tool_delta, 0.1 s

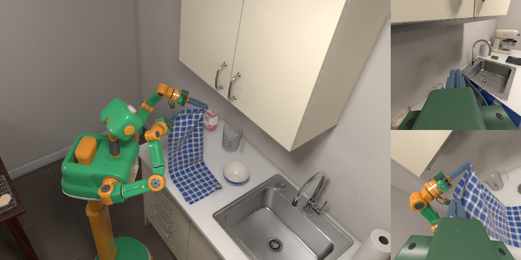R -26 1160 1288, 38 29 88, 49 75 -45, 3. L 125 1165 1387, 95 26 -16, -16 -1 -99, 2. Camera 1597, 5 69 72, 100 -7 0

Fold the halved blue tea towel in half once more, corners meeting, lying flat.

R457511536502484502497 L451468493501485500498
